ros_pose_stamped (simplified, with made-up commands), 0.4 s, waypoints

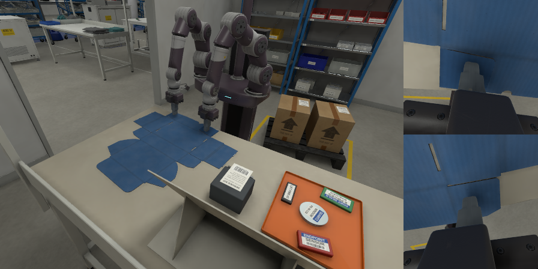R 351 -154 31, 0 0 -100, 1 -100 0, 0. L 351 82 22, 0 -3 -100, 0 -100 3, 0. Base. Camera 1081 607 592, -66 -50 -56, -63 78 4
right_pose: {position: {x: 0.3508, y: -0.1541, z: 0.0308}, orientation: {x: 1.000, y: 0.006, z: 0.001, w: 0.001}}
right_gripper: {position: 0.0000}
left_pose: {position: {x: 0.3509, y: 0.0817, z: 0.0217}, orientation: {x: 1.000, y: 0.001, z: -0.002, w: 0.017}}
left_gripper: {position: 0.0000}
base: {forward: 0.0000, left: 0.0000, turn_left: 0.000}

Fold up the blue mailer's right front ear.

right_pose: {position: {x: 0.3520, y: -0.2178, z: 0.0220}, orientation: {x: 1.000, y: 0.000, z: 0.000, w: 0.000}}
left_pose: {position: {x: 0.3506, y: 0.0807, z: 0.0162}, orientation: {x: 1.000, y: 0.001, z: -0.001, w: 0.016}}
base: {forward: 0.0003, left: -0.0003, turn_left: 0.000}
